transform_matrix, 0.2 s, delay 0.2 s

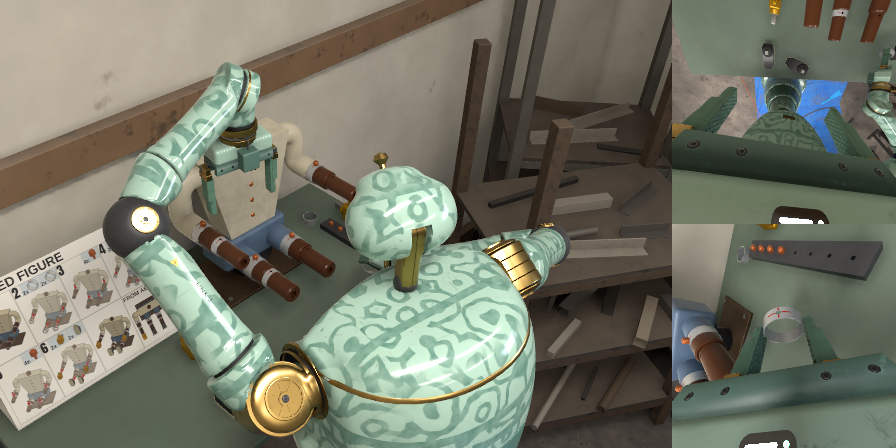R 489 -311 93, 78 -9 -62, -51 -65 -56, 48. L 403 83 512, 0 0 -100, 0 -100 0, 110. Base. Camera -539 577 1268, 63 -47 -61, -59 -81 2
right matrix: 0.356 -0.513 0.781 0.489 -0.753 -0.653 -0.086 -0.311 0.554 -0.557 -0.618 0.093; gripper: 0.048
left matrix: 1.000 0.000 -0.001 0.403 0.000 -1.000 0.000 0.083 -0.001 0.000 -1.000 0.512; gripper: 0.110
base: 0.000 0.000 0.000

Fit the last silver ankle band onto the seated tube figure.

right matrix: 0.471 -0.175 0.865 0.477 -0.381 -0.924 0.021 -0.261 0.795 -0.339 -0.502 0.102; gripper: 0.043
